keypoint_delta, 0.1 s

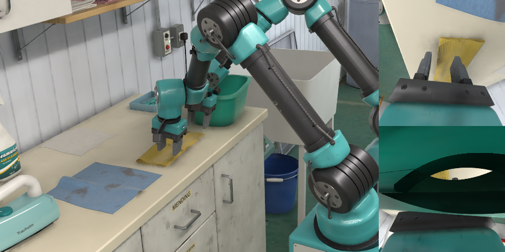R -16 680 1773, -17 99 2, 91 16 -37, 44. L -110 679 1574, -8 98 18, -87 -16 47, 43. Camera 1635, -3 36 93, 100 7 0

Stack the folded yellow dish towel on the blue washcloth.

R494494491486501475527503512 L495494494511499522508503467
